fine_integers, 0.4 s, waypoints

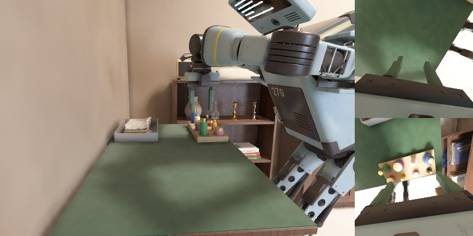R 431 -314 271, 0 0 -100, -1 -100 0, 110. L 498 153 213, 0 0 -100, -99 -10 0, 55. Base. Camera 643 916 338, -8 -98 -21, -100 8 0
43075,-31390,27130,31386,-95,-42,10974,49820,15265,21267,23269,-21029,23,5520,0,0,0

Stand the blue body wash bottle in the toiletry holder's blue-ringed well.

43045,-30570,28137,31395,-67,-59,10974,49844,15268,21264,23325,-21080,203,5520,31,-35,-2
